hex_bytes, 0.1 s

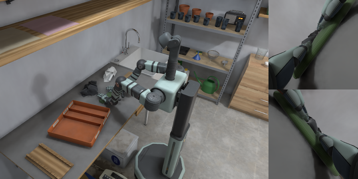R -175 1208 1439, -41 90 16, -84 -44 32, 26, tips 46 86 64, 23 121 81, 4 129 86, -15 122 81. L -247 1210 1325, -30 90 30, 65 43 -63, 26, tips 47 -86 64, 23 -121 81, 4 -128 85, -15 -122 82. Base. Camera 2039, 2 62 78, 100 -3 0

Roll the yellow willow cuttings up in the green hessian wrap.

8167B279080A7F57FBB027FA80A7EA80080080080080080080080080081984B79C7EF8017FFB077EF7EC7EA800800800800800800800800800800800800
